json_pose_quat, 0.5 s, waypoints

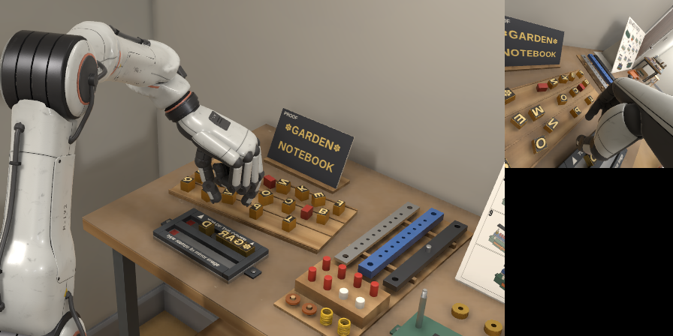R 606 120 67, 0 -4 -100, 45 -89 3, 21, tips 21 37 177, 22 96 178, 9 62 102, -14 57 90, -31 56 81. Base. Camera -347 -662 870, 68 52 -52, 62 -78 3
{"arm": {"position": [0.606, 0.120, 0.067], "rotation": [0.018, 0.972, 0.234, -0.005], "gripper": 0.021, "thumb": [0.021, 0.037, 0.177], "index": [0.022, 0.096, 0.178], "middle": [0.009, 0.062, 0.102], "ring": [-0.014, 0.057, 0.090], "little": [-0.031, 0.056, 0.081]}, "base": [0.000, 0.000, 0.000]}

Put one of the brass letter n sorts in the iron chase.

{"arm": {"position": [0.692, 0.112, 0.067], "rotation": [0.014, 0.812, 0.584, 0.006], "index": [0.022, 0.095, 0.178], "middle": [0.009, 0.062, 0.106], "ring": [-0.014, 0.057, 0.093], "little": [-0.031, 0.056, 0.084]}}
